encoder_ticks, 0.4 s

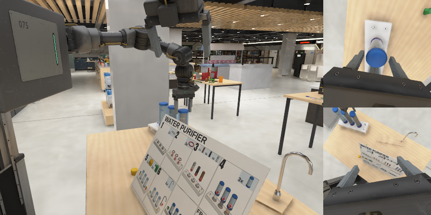R joints 104 34 -68 107 -84 14 -75, 531 -119 487, 21 46 -86, 91 -42 0, 110. L joints 98 38 -124 72 -64 15 -119, 595 415 189, 0 -1 -100, -90 -43 1, 72. Torso joints 849. Base. Camera 487 -605 480, -1 97 -26, 100 0 0
3232,2429,1269,3264,1091,2203,1196,110,3166,2485,638,2869,1318,2220,694,72,849,0,0,2048

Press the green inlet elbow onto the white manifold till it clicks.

3232,2430,1269,3263,1091,2203,1195,110,3101,2365,713,2696,1249,2312,958,60,849,0,0,2048
